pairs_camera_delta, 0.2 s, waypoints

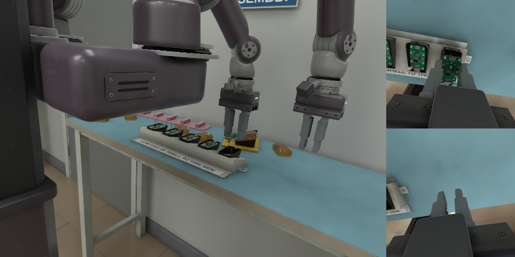R 272 37 582, -9 95 29, 79 24 -57, 18. L 115 13 698, -7 95 30, 78 24 -57, 30. Base. Camera 302, 8 -95 -30

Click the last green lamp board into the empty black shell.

R: position x=+0 y=+0 z=+0 | L: position x=-5 y=+5 z=-5 rotation rx=-0.1 ry=+0.2 rz=+0.1 grip=-6 | base forward=+0 left=+0 turn_left=+0.0
